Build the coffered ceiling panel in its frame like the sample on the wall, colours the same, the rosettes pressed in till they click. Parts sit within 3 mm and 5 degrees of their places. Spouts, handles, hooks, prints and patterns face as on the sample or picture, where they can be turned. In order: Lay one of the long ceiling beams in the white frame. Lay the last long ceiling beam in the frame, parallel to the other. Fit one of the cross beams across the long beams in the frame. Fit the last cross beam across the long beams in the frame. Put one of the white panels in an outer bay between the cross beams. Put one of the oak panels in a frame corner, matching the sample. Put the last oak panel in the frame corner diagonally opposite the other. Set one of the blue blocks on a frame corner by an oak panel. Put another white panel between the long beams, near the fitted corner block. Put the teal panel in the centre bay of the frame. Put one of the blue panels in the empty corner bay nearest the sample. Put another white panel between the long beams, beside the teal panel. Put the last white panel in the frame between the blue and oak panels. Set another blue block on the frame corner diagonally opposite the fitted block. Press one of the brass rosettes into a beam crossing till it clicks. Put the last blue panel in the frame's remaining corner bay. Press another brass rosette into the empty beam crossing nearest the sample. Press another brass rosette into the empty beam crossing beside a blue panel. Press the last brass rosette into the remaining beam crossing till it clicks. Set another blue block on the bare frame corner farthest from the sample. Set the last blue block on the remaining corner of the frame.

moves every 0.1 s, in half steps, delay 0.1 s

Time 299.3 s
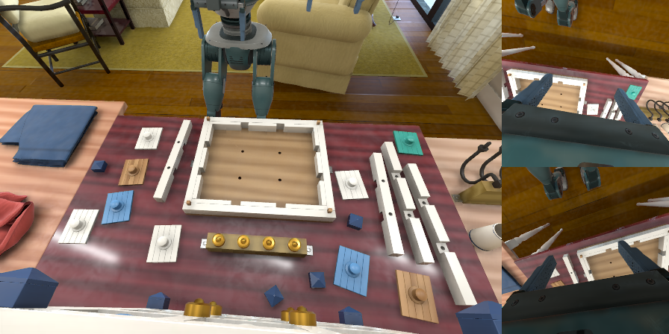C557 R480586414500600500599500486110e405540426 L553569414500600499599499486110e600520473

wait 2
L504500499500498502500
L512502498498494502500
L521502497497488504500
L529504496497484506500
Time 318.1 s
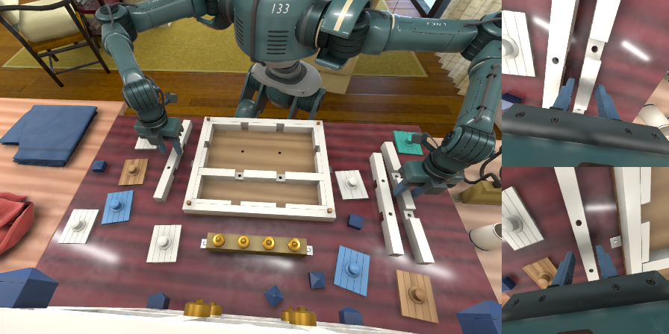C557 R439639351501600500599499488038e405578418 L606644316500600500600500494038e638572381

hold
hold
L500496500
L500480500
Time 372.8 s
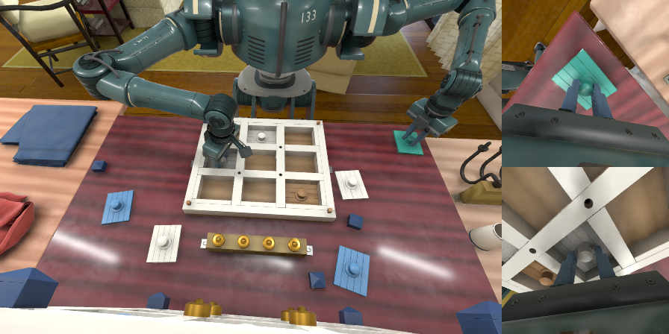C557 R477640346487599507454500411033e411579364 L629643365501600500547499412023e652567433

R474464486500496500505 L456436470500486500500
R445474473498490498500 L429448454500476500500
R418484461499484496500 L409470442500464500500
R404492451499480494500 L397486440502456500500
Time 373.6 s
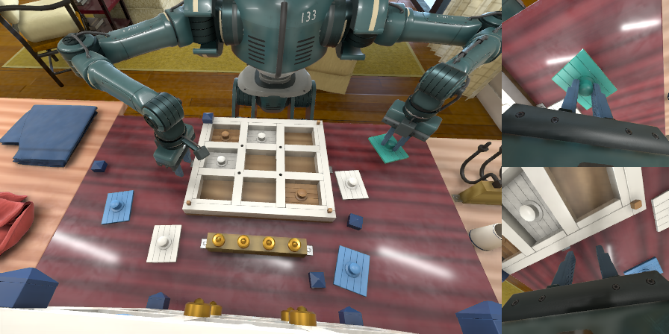C557 R447633330492600502474500404038e396577383 L594631347501600500583499444023e651582389

R394500450499476494500 L379500482500448502500
R398500448499476494500 L379500486500448500500
R398502448499476494500 L379500488500448500500
R400508450499478496500 L378500492500448502500
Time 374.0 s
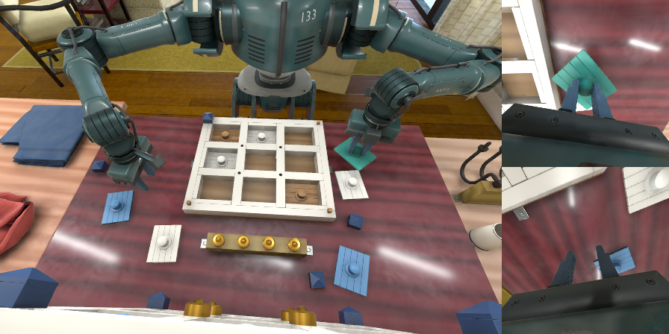C557 R424633319497600500491500400038e394577387 L568631343501600500598499479023e635588363

R405516453499478496500e504500488 L378500494498448502500
R430522465499482496500 L377500496500448500500
R457528476498488498500 L377500498500448500500e388488429
R481522489 L379500500498450502500e389474441
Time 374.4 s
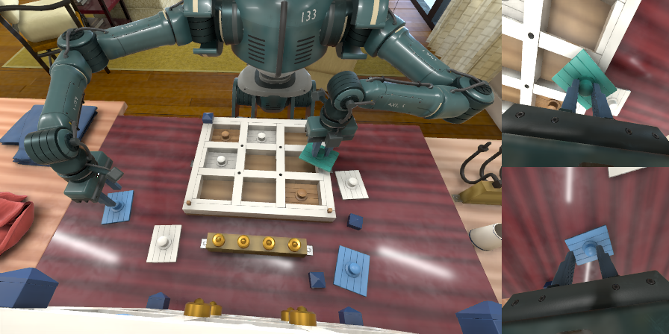C557 R407637311500600500504500400038e395578385 L542631342501600500599499517023e612590345

L379498502498452502500e387480453
L383502503500458502500
R500500500 L391502502500468502500
L417510501500480502500
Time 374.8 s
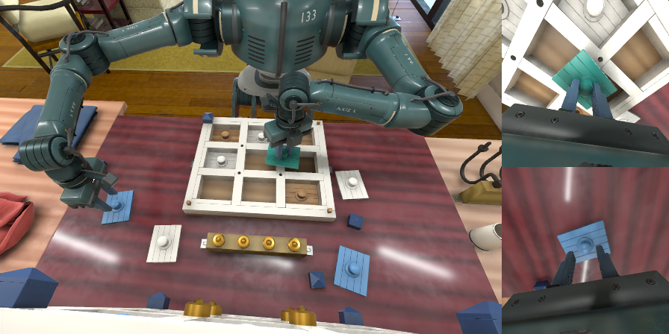C557 R405639310500600499506499400038e395579385 L516631342501600499588500548023e587588338

L445514501500488502500
L474512501
L492504499
L500500500500500500500
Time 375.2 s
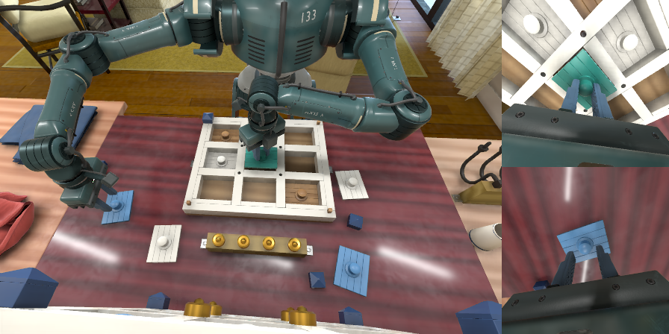C557 R405639310500600499506499400038e395579385 L506633342500600499584500554023e580589337

hold
L500500500
R502504500 L500504500
R502508500502500498500 L500508500
R500510500 L500510500
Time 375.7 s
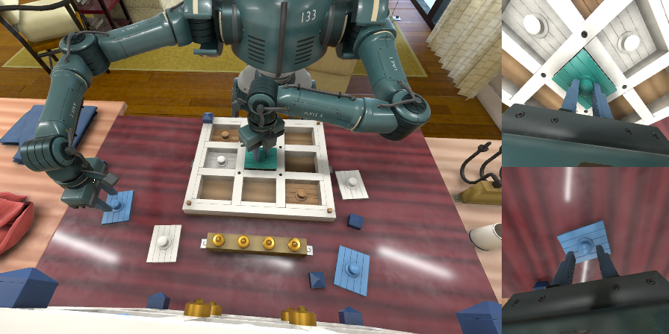C557 R405640310501600500506500400038e395579385 L506634342500600499584500554023e580589337

R500512500 L500510500
R500512500 L500510500
R500512500 L500512500
R500510500 L500512500
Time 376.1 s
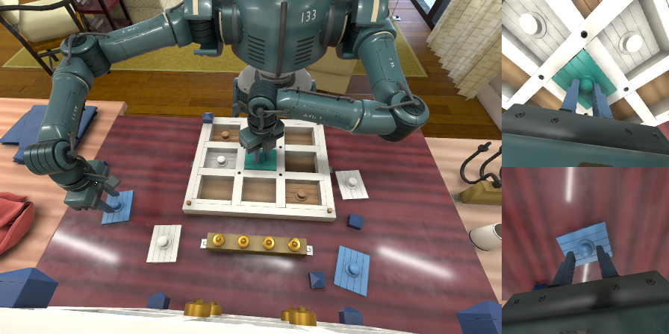C557 R405642310501600500506500400038e395580384 L506636342500600499584500554023e580590338

R500512500 L500510500
R500512500 L500510500
R500512500 L500512500
R500510500 L500512500
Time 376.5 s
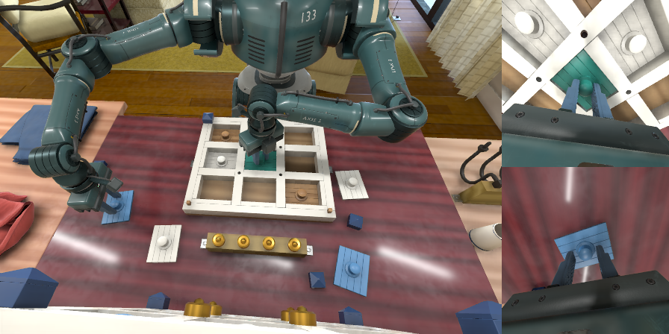C557 R405645310501600500506500400038e395581384 L506639342500600499584500554023e580592338

R500510500 L500510500
R500508500 L500510500
L500510500
L500512500
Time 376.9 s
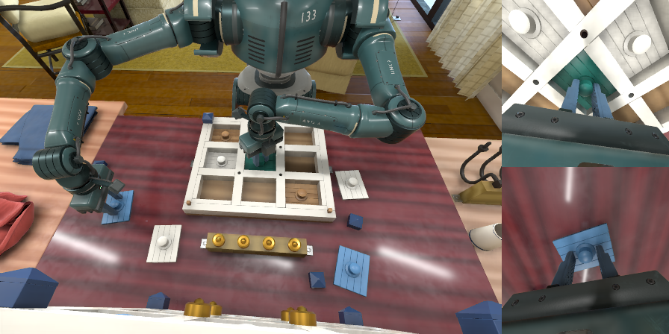C557 R405646310501600500506500400038e395581384 L506641342500600499584500554023e581593338

L500512500
hold
hold
hold
